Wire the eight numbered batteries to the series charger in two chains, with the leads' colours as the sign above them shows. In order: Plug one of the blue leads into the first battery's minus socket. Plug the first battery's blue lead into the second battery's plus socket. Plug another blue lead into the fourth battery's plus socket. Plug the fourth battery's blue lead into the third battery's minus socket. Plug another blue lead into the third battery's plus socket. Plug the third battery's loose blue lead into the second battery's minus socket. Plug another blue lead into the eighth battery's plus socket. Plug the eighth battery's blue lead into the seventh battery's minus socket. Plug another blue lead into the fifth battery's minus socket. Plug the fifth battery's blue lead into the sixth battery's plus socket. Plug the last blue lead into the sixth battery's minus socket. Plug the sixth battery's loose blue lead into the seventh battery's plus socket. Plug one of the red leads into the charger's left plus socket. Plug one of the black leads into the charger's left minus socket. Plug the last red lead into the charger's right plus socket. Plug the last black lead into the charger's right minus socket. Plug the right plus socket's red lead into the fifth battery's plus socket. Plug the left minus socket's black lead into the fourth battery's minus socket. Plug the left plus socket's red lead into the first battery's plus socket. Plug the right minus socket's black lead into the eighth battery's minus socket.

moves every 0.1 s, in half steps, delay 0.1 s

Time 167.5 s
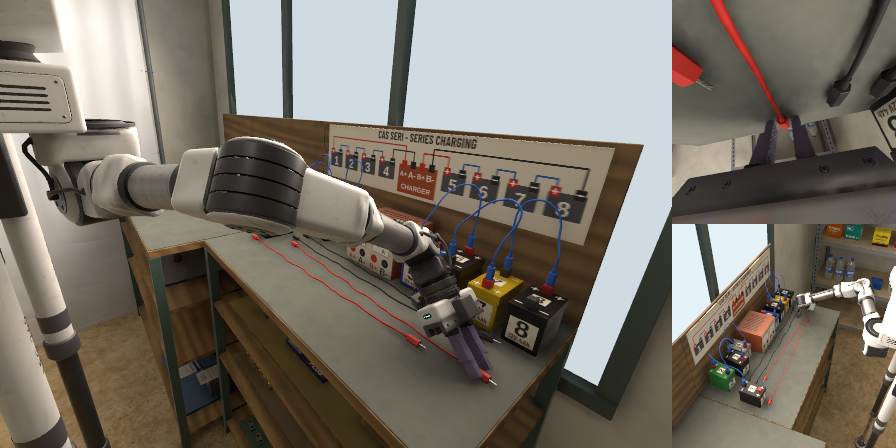C519 R560598350541571443581501559021e475517329

hold
R500500500500500500479
hold
hold
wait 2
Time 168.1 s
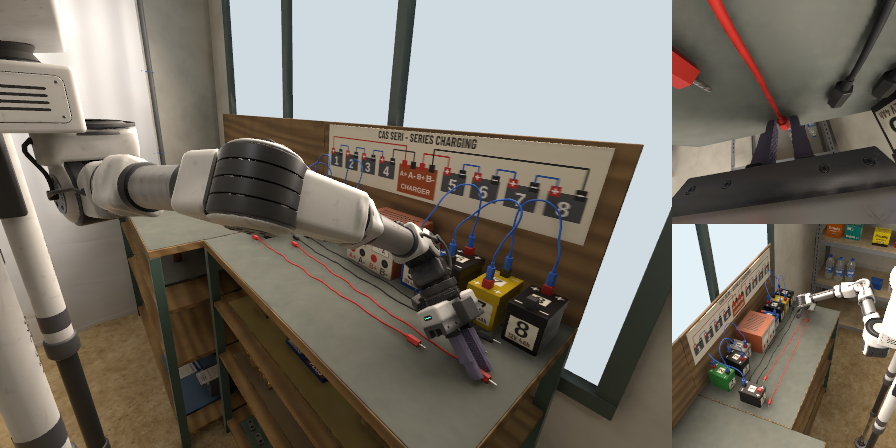C519 R560599350541571443581500559014e475517328

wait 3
R499484502500494500500
R497466505500488500500e489470491
R491438513500480500500e476446482
R484420525500472500500e466434475
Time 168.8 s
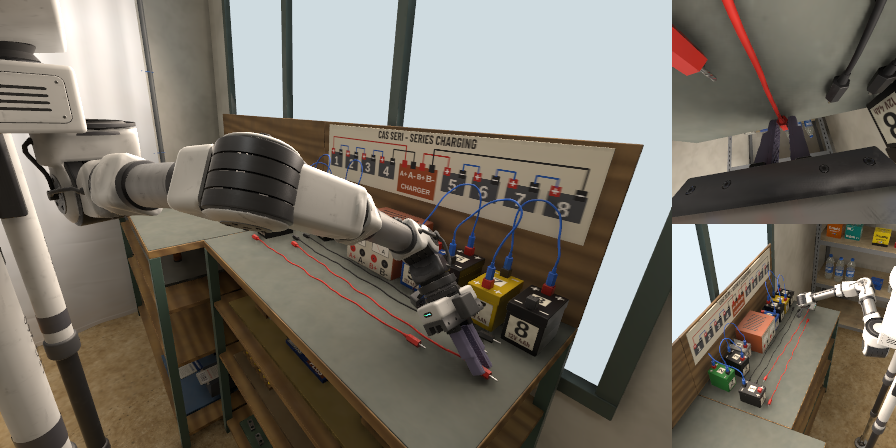C519 R560595350543571445578500562013e474515327

R474412541500466500500e461446466
R466416554500464500500e459468458
R458428564500464500500e465494458
R454436572500464500500e472498469
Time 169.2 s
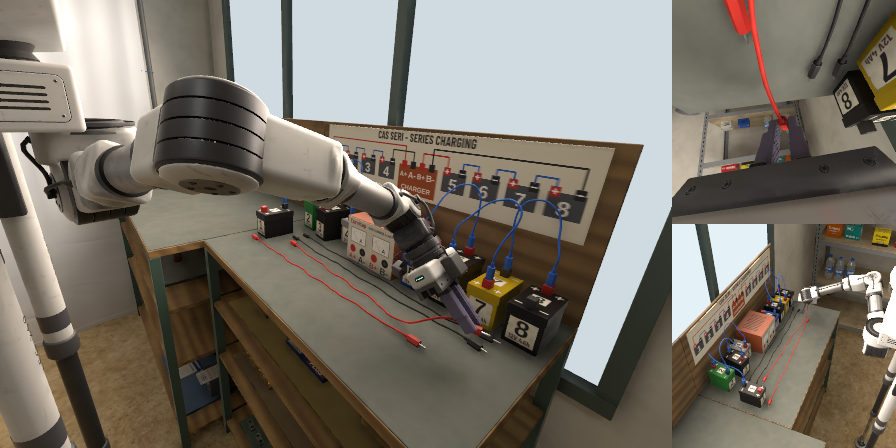C519 R555579358555571456563500578013e467504321

R450448579500464500500e480508473
R446456585500464500500e486506481
R441468592500462500500e491496492
R437478600500460500500e497484503
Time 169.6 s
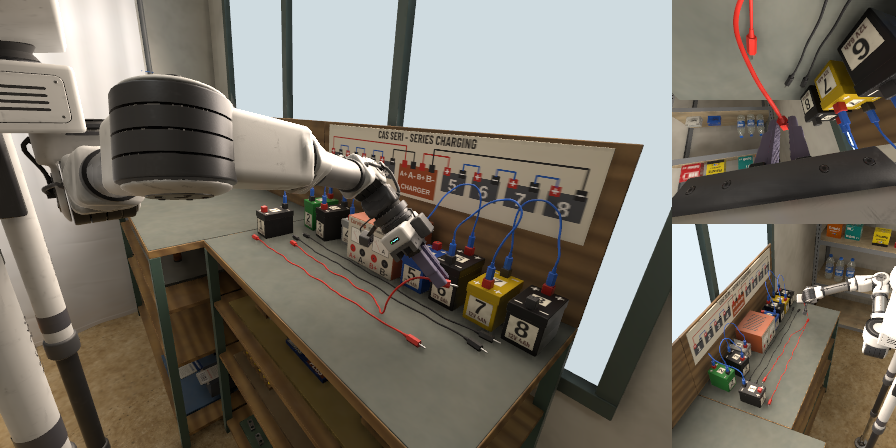C519 R545567374564571471540500591013e462505315

R434490603501460502500e503488510
R434500603501460502500e510496514
R435508604501460502500e518504518
R437516604500460500500e523506522
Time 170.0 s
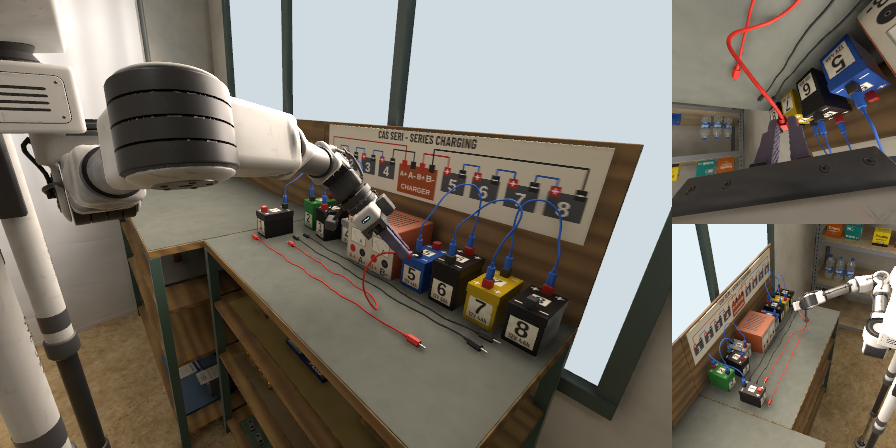C519 R532564395569571491513500599013e462503316

R437526604502458499500e527512528
R438534601502458501500
R439540599501460502500
R443546598500460500500
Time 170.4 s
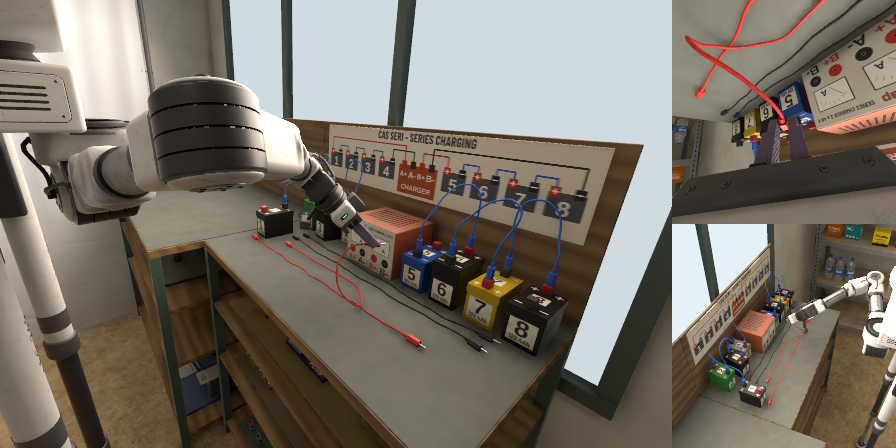C519 R519569416569571512484500599013e468505322

R446552599500460500500
R449556596500458500500
R460562591500460500500
R470562584501464502500
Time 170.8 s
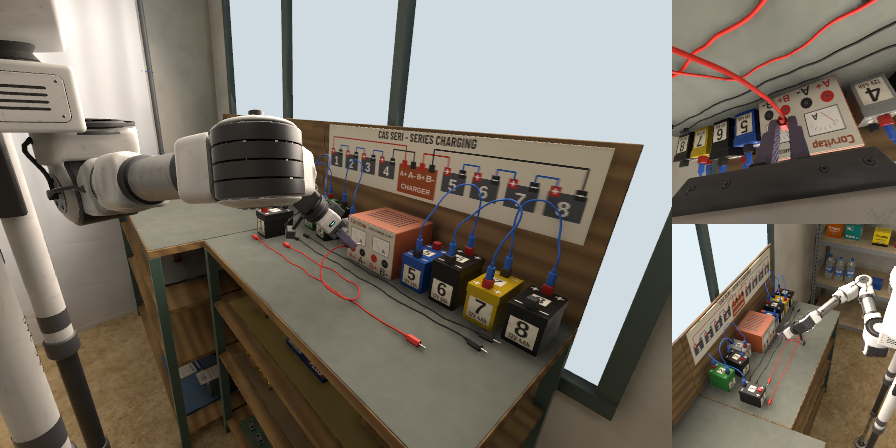C519 R507579437563571530456500590013e476512332

R484550565501472502500
R494532543502480499500
R499516519502490499500
R500504506
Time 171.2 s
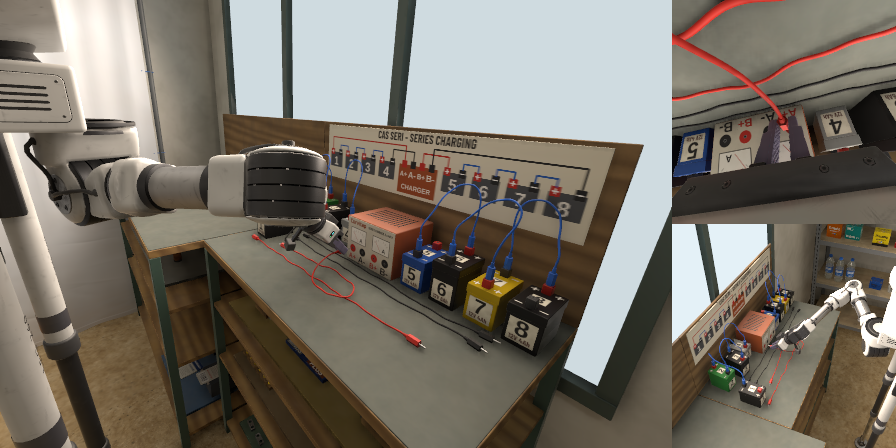C519 R503590451555572543438500579013e481520340

R500500500
hold
hold
hold
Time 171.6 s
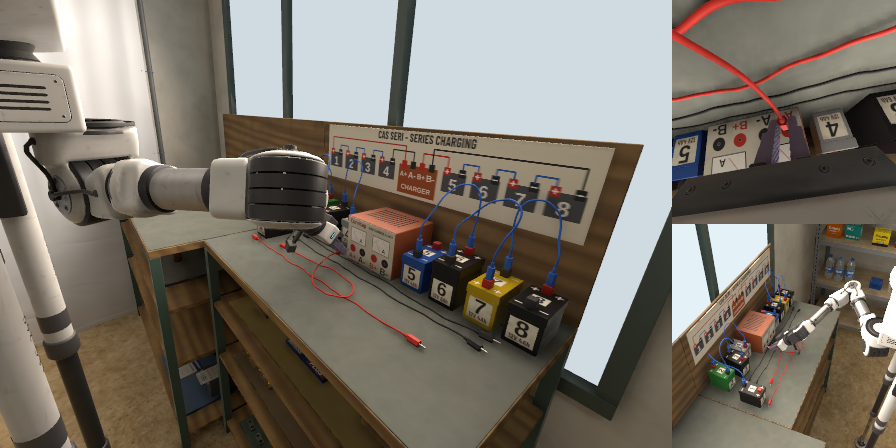C519 R503590452554571544437500578013e481520340

hold
hold
R506500505
R511500509
R514500513
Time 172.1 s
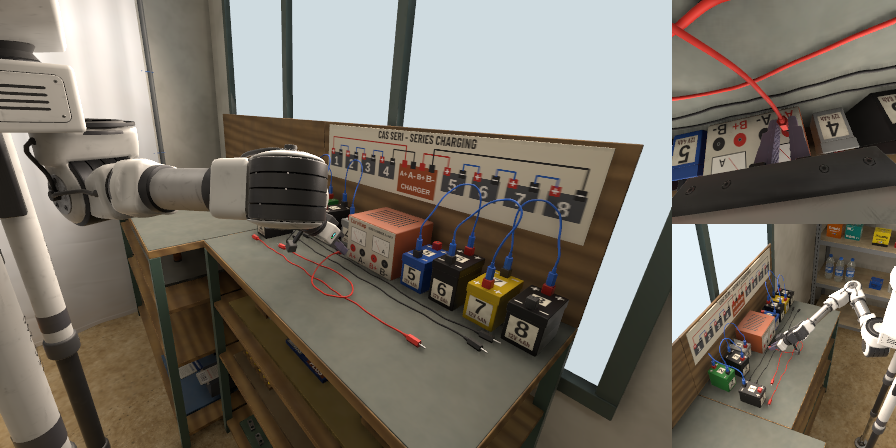C519 R504590452554571544437500578013e481520340

R514500513
R514500511
R513500509
R508500506
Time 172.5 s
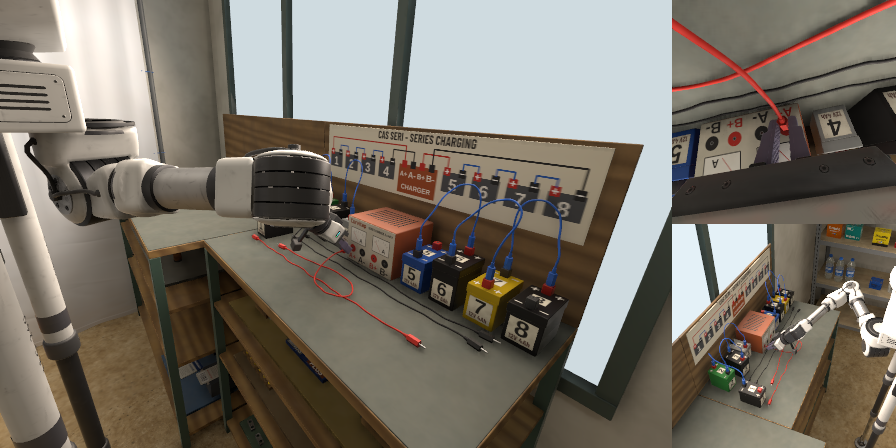C519 R506590454554571544437500578013e482520342

hold
R505500503
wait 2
R510500505
R515502510
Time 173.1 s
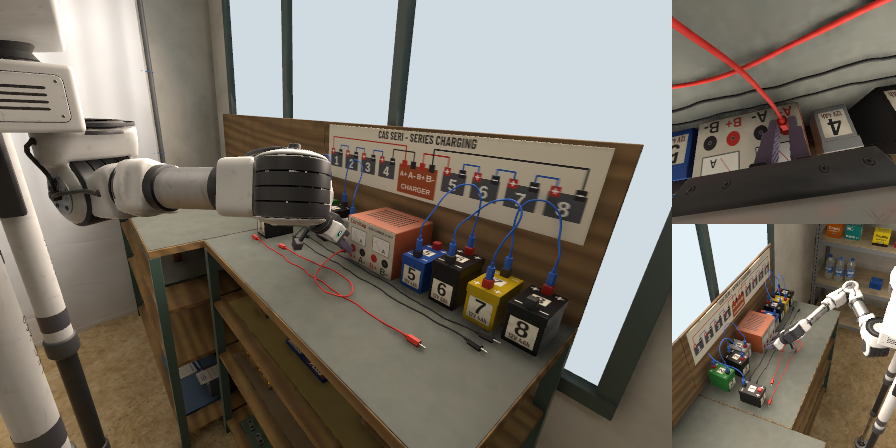C519 R507590455554572544437500578013e483520343

R518504513
R521506515
R518506513
R515506508
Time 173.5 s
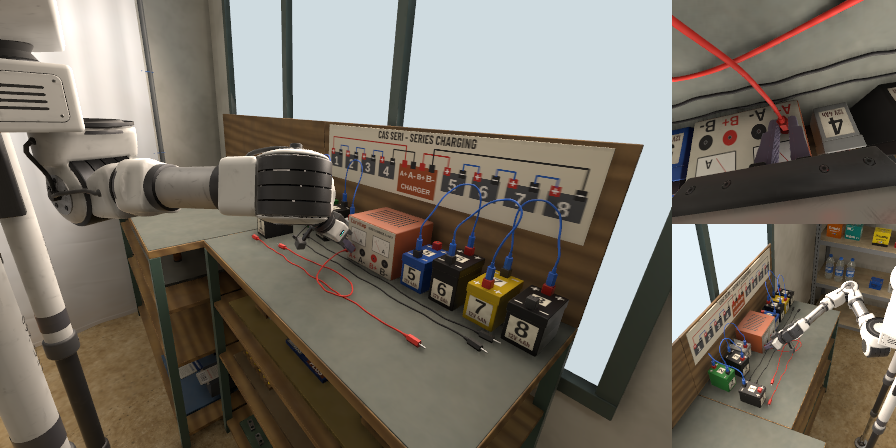C519 R509590456554572544437500578013e483520344

R507502502
R499500498
R497500497
hold
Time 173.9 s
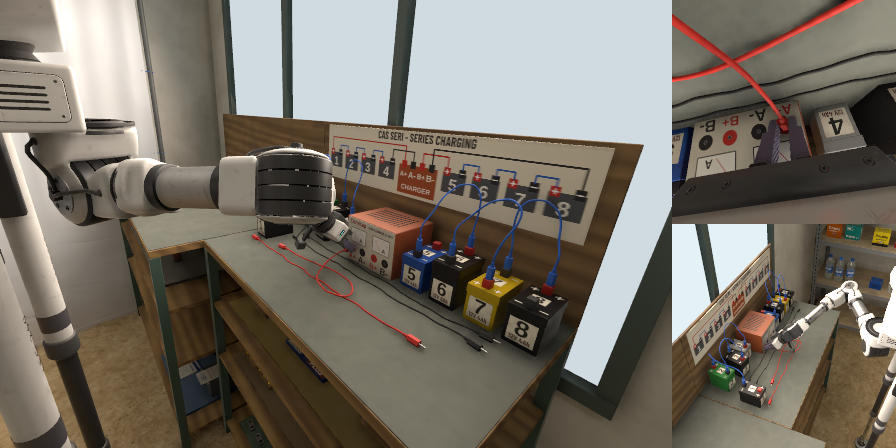C519 R509591456554572544437500578013e483520344

hold
R499500498498500501512
hold
hold
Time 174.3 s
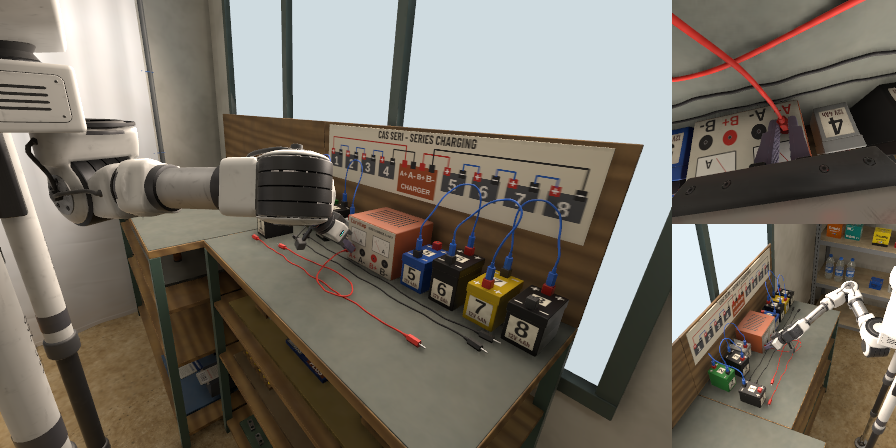C519 R509591456554572544437500578013e483520344

hold
hold
hold
R498498499
R494492495
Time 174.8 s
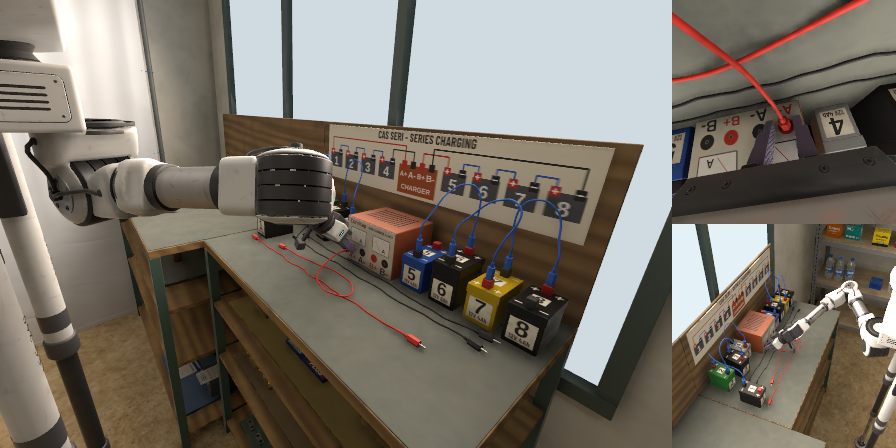C519 R508591456554572544437500578025e483520344

R488484489500500500503
R484472473502502499500
R485464454502506499500
R501464431500514500500
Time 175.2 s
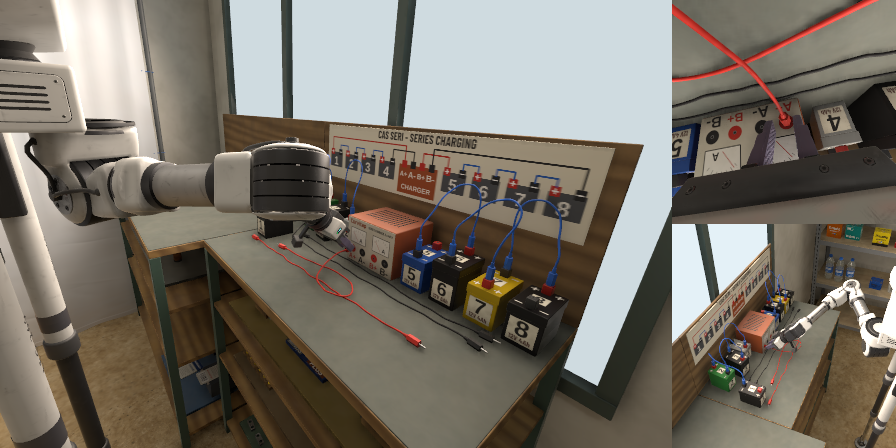C519 R506587453555571544438500578025e482518341

R519468415499522498500
R538480408501530498500
R549488404501534498500
R560494405501536498500
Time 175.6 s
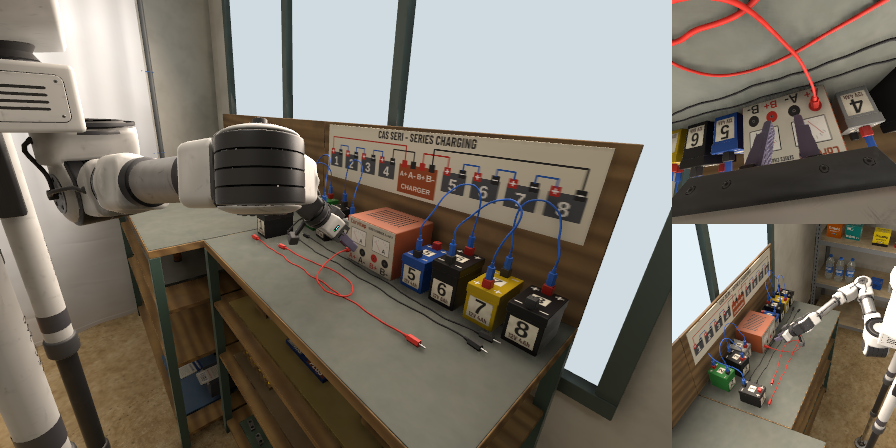C519 R509581437561571536449500586028e475513329

R564498406501536496500
R567500410501536496500
R570502413501536498500
R573504416499536498500e488498487
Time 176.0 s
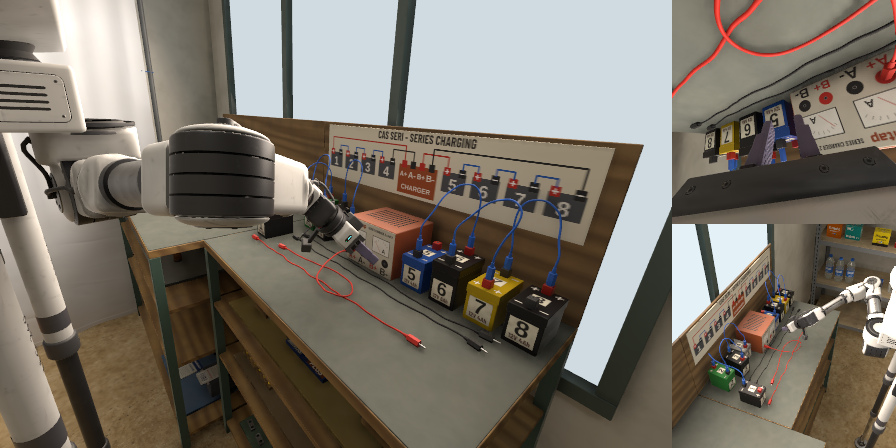C519 R522580418570569520473500596028e469513320

R576506419499536496500
R580506425499536496500
R583510428499536496500
R587514433499536496500
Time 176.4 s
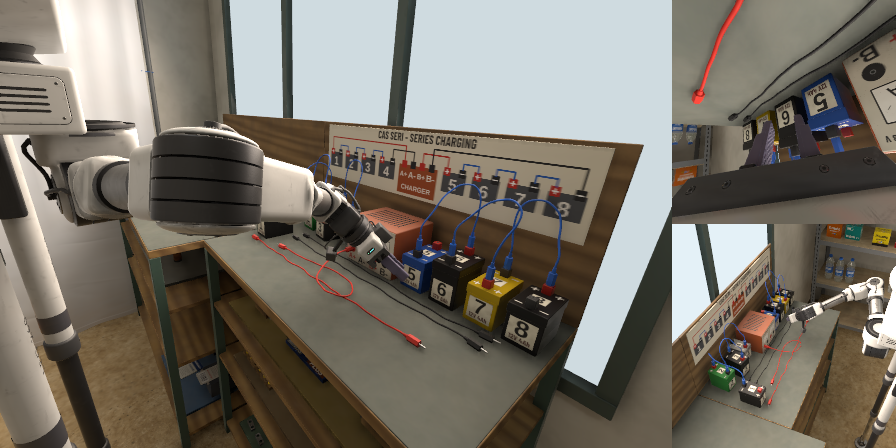C519 R538581401574567501498500600028e467514318

R588516439499536496500
R587522448499536496500
R583528455499534496500
R561526468499524496500
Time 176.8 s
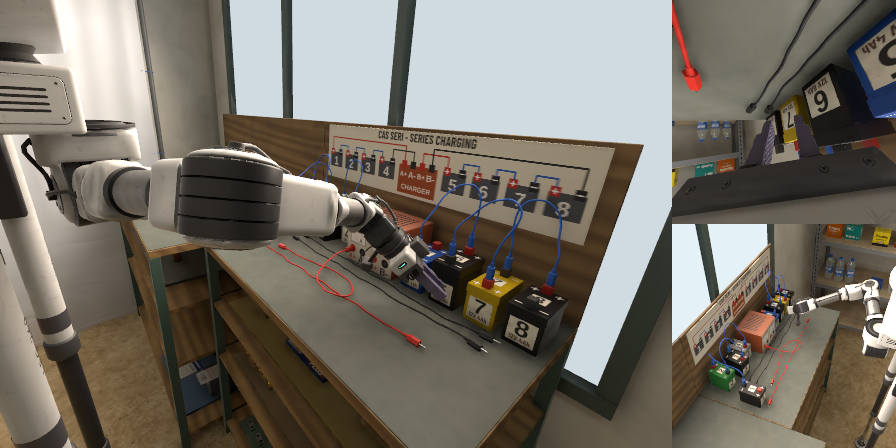C519 R556585388573566481524501597028e472519322

R540518480499516498500
R519510492
hold
R500500500
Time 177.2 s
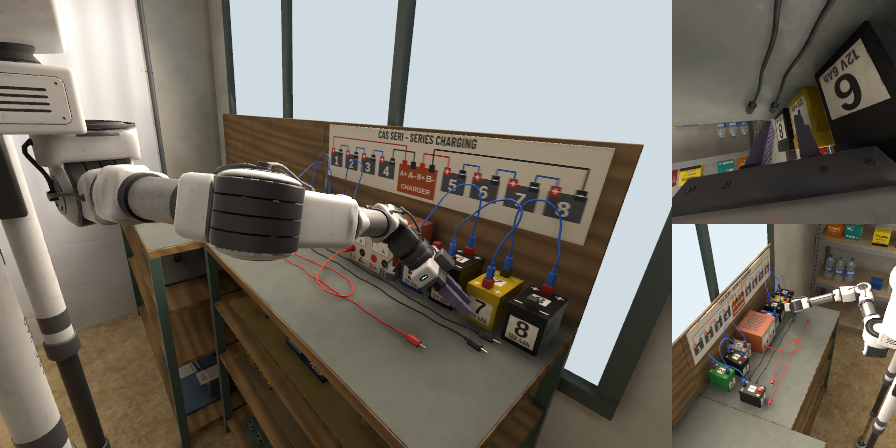C519 R565589383571565472537501593028e475524327

hold
hold
hold
R510514491
R521528479e499510498
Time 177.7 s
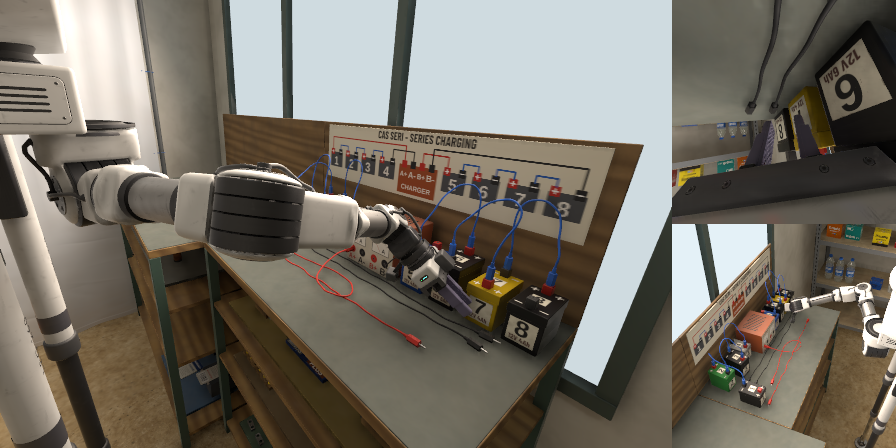C519 R566589383571564472536501593028e475524327

R531540470
R535540469
R528534473
R518522482
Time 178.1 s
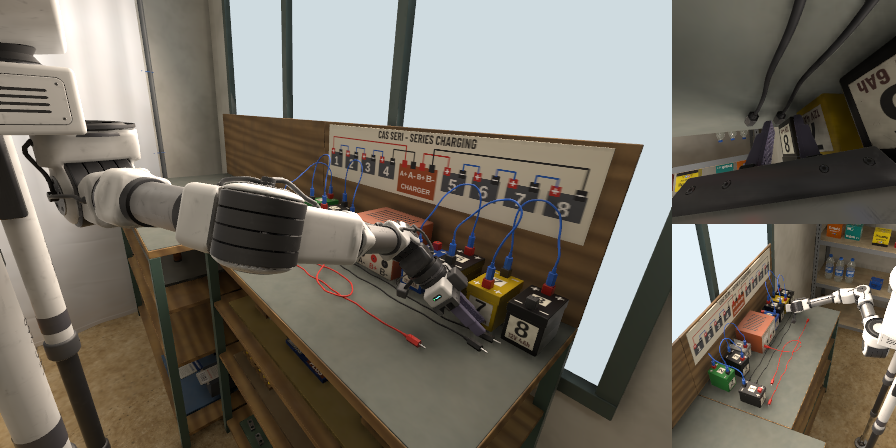C519 R572597377571564472536501593028e476528327

R508510491
hold
hold
R500500500500500500472
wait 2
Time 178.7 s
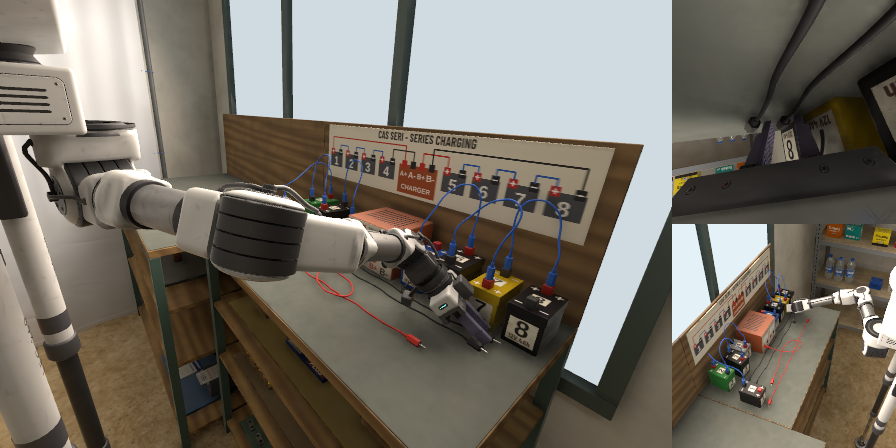C519 R573599375571564472536501593028e476530327

hold
hold
hold
hold
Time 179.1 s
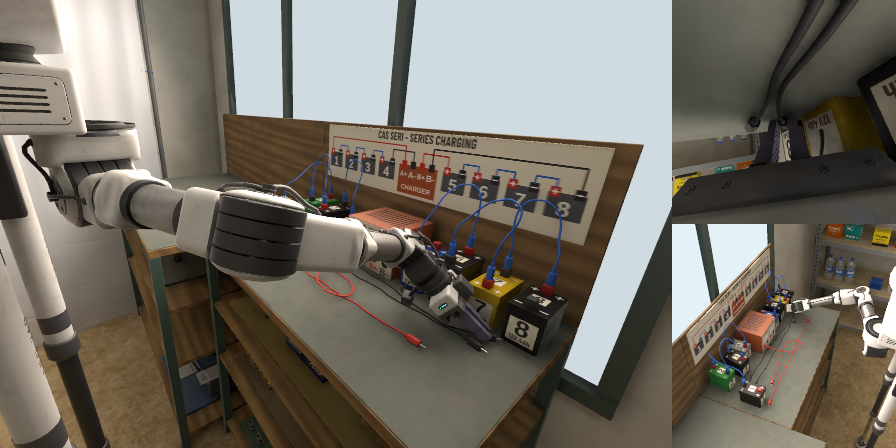C519 R573598375571564472536501593013e476530327

hold
R496488499
R491470498
R480444497500498500500
R465428496500494500500
R447420497500486500500e462440455
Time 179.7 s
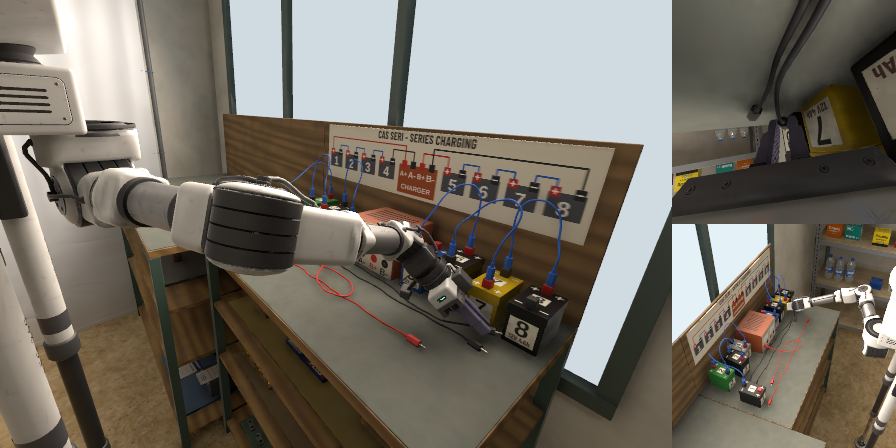C519 R571593375571564472536501593013e474526325

R435424498500480500500e448436444
R425432501500474500500e439442441
R418440505500470500500e431446441
R413448509500468500500e425450443
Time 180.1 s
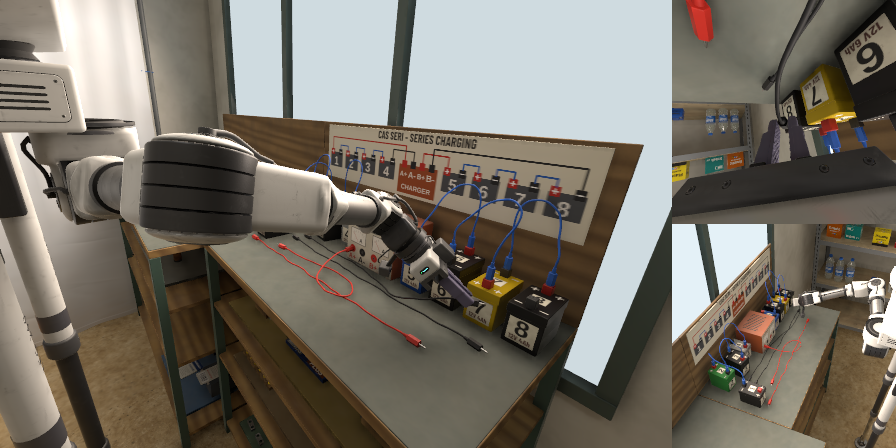C519 R559577374574564482523501597013e464514314

R408454514500468500500e425456449
R406462521501468502500e426462455
R404470528501466502500e430474460
R405478538502466499500e438508458
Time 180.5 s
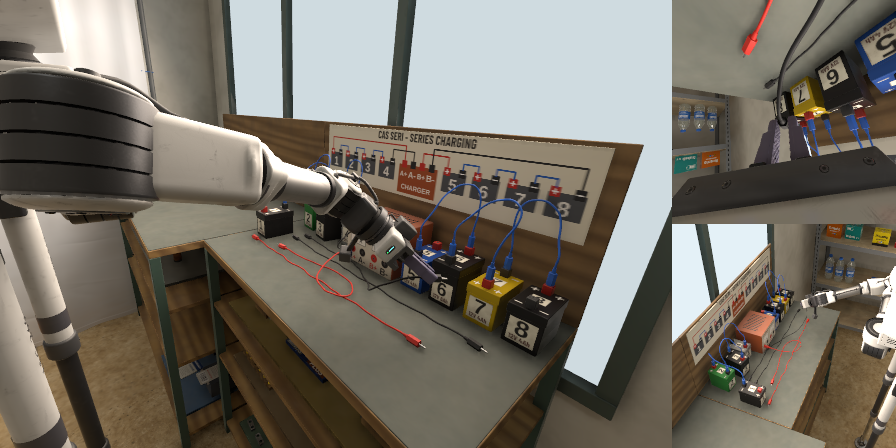C519 R540567377577564499501500600013e449504304

R404486549502466499500e450520465
R408498562500464500500e466514477
R413508573500464500500
R423520585500464500500
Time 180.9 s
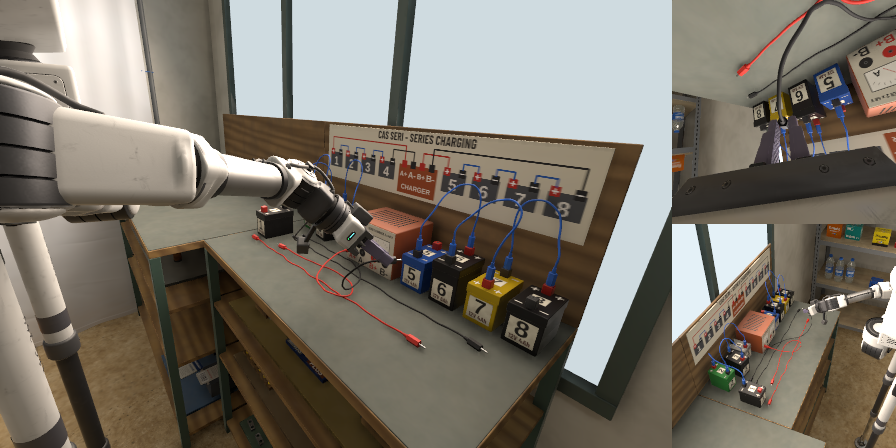C519 R521564387575564518477500597013e438505297

R433528592501464502500
R448538599501462502500
R463544600500464500500
R477548600500470500500
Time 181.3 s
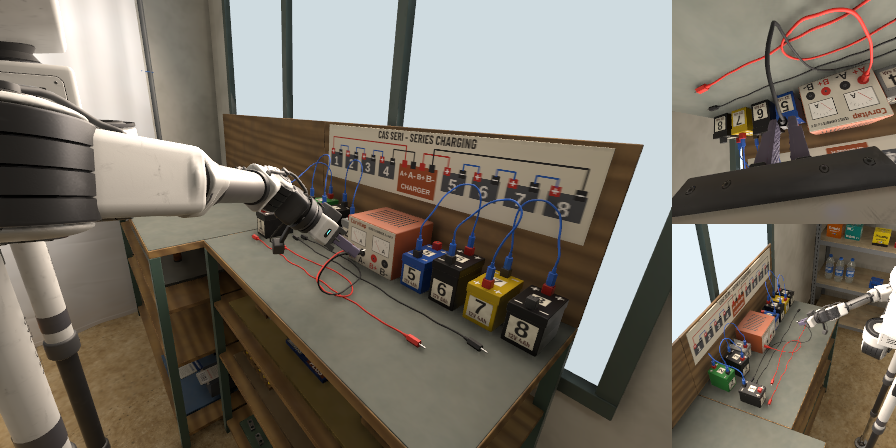C519 R507569405567564536453500588013e444509299

R487550598500478500500
R498550594500486500500
R507550590
R516548583
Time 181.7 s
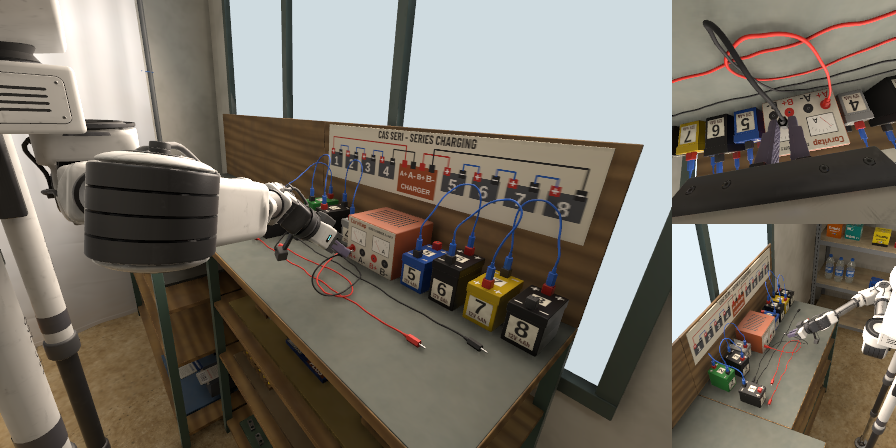C519 R503580426560564547438501579013e462519310

R522546575
R521534556e540544553
R517522537
R509510516
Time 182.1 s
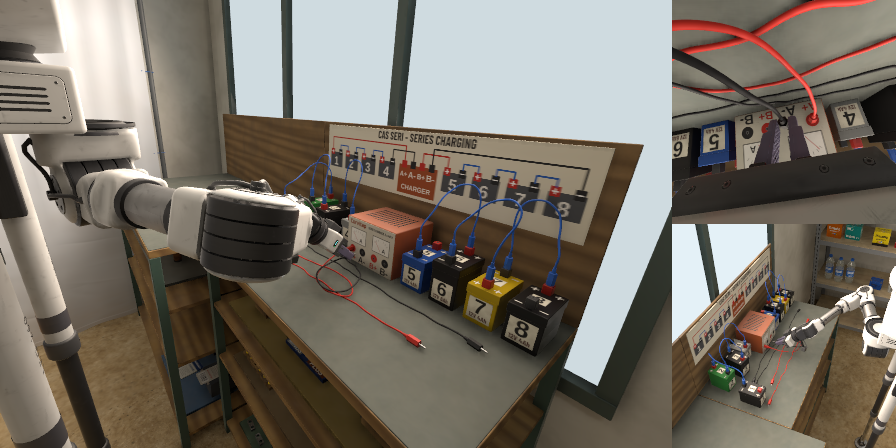C519 R507589441560565547438501578013e474529325

hold
hold
R500498500
hold
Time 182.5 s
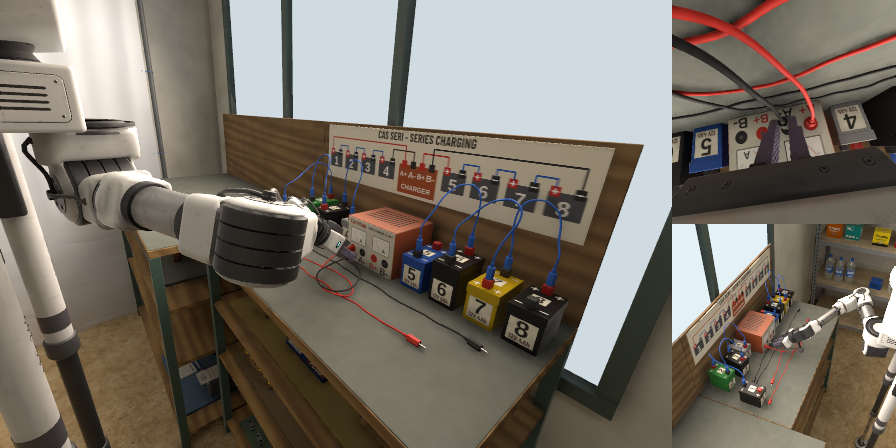C519 R508591443560564547438501578013e476531327

hold
hold
R500498500
hold
hold
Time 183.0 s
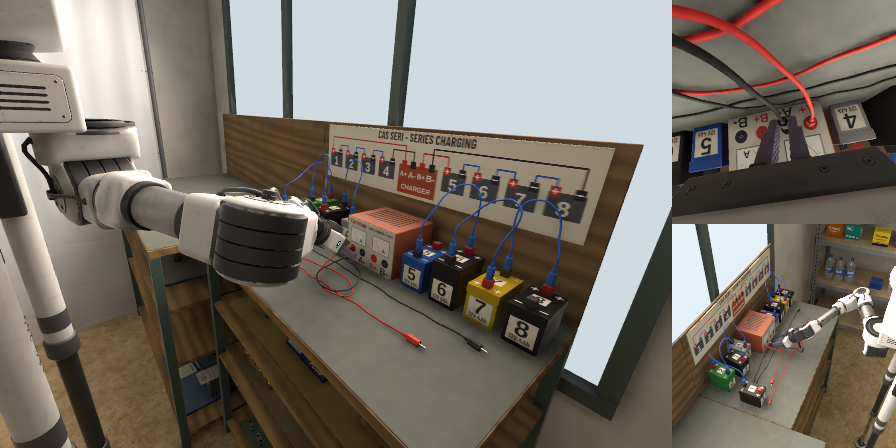C519 R508590443560564547438501578013e476531327

hold
R506500505502498499500
R512500507502496499500
R515502508
R514500511500498500500
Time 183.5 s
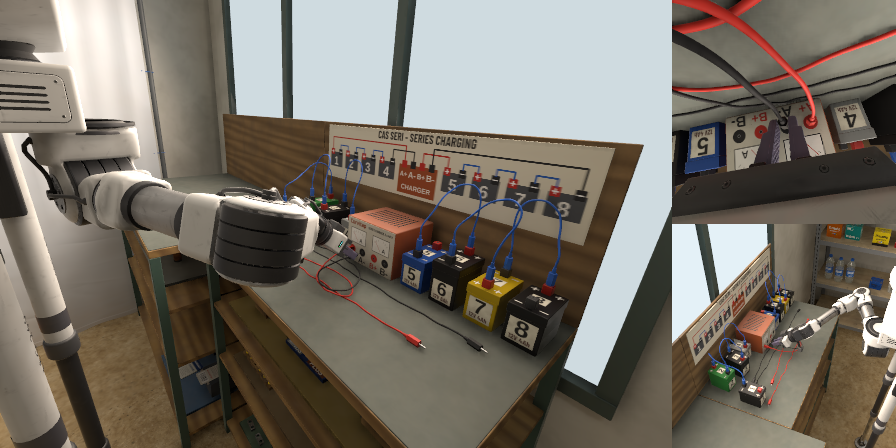C519 R510590444560564549437500577013e476531327

R512500513
R514500511
R508500506
hold
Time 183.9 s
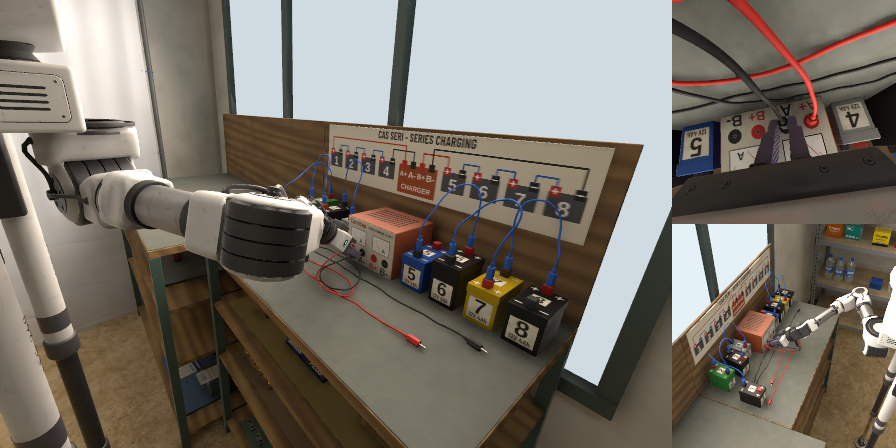C519 R512590446559564549436500577013e477531329

hold
R510500507
R516500512
R520502517
R522504517
